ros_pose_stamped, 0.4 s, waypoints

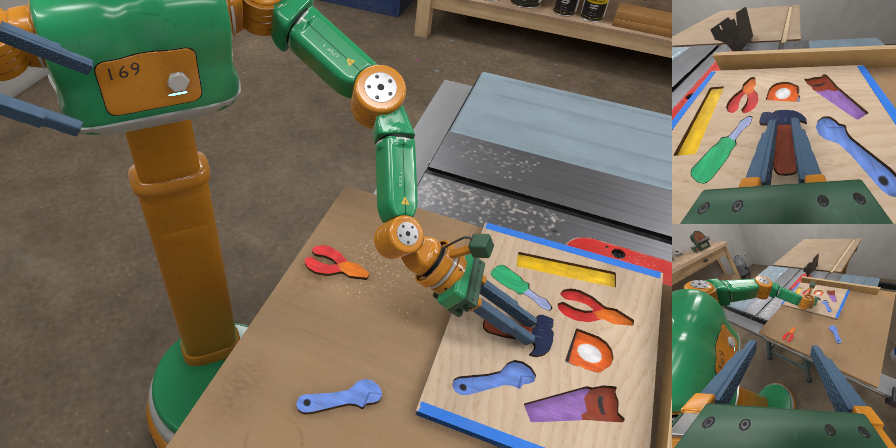R 269 -85 381, 9 82 -56, 94 -26 -24, 80. L 529 414 45, 52 67 -53, 79 -61 1, 20. Camera 921 -17 768, -66 25 -71, 34 94 0
right_pose: {position: {x: 0.2687, y: -0.0853, z: 0.3809}, orientation: {x: -0.736, y: -0.489, z: -0.299, w: 0.359}}
right_gripper: {position: 0.0800}
left_pose: {position: {x: 0.5287, y: 0.4137, z: 0.0450}, orientation: {x: -0.784, y: -0.388, z: -0.436, w: 0.211}}
left_gripper: {position: 0.0204}

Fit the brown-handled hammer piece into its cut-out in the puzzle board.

right_pose: {position: {x: 0.2687, y: -0.0853, z: 0.3809}, orientation: {x: -0.736, y: -0.489, z: -0.300, w: 0.359}}
left_pose: {position: {x: 0.5285, y: 0.4132, z: 0.0450}, orientation: {x: -0.785, y: -0.385, z: -0.436, w: 0.214}}
left_gripper: {position: 0.0314}
